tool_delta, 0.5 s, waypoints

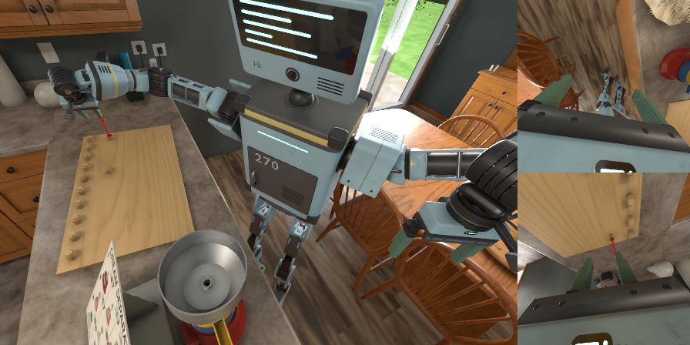R -642 549 870, -14 87 47, -96 -1 -28, 40. L 345 409 227, 0 100 0, -100 0 7, 110. Base. Camera 797, 4 69 72, 100 -6 0

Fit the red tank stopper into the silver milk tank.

R385529619494490492500 L500500500 B500500500
